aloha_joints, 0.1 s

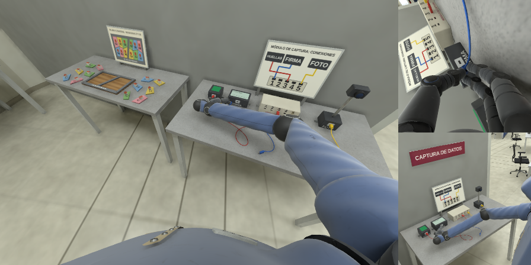R joints 62 17 -89 72 5 -108 -47, 999 -171 57, 52 -79 -32, 20 47 -86, 0, tips 0 -9 177, 15 13 179, -15 4 178. Torso joints 789. Base. Camera 135 -1 740, 64 3 -77, 5 -100 0
[1.090, 0.294, -1.547, 1.249, 0.081, -1.877, -0.828, 0.00, 0.000, -0.009, 0.177, 0.015, 0.013, 0.179, -0.015, 0.004, 0.178, 0.789, 0.000, 0.000, 0.000]

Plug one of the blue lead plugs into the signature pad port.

[1.090, 0.293, -1.548, 1.248, 0.081, -1.877, -0.828, 0.00, 0.000, -0.005, 0.175, 0.015, 0.008, 0.177, -0.015, 0.003, 0.177, 0.789, 0.000, 0.000, 0.000]
